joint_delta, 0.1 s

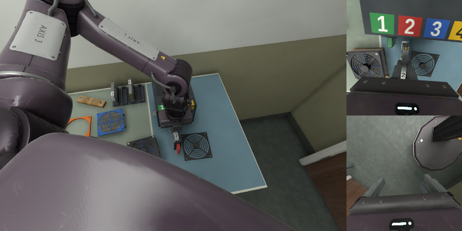R joints -57 -10 44 119 -58 -53 17, 64 -368 770, 0 0 -100, 0 100 0, 110. L joints 97 40 -125 118 -60 -9 23, 364 160 902, 0 0 -100, 62 -78 0, 14. Torso joints 808. Base. Head 29 60. Camera 111 32 1502, 44 24 -87, 48 -88 0

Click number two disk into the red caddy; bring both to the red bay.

R500500500500501500500500 L504507499493500507487486 B500500500
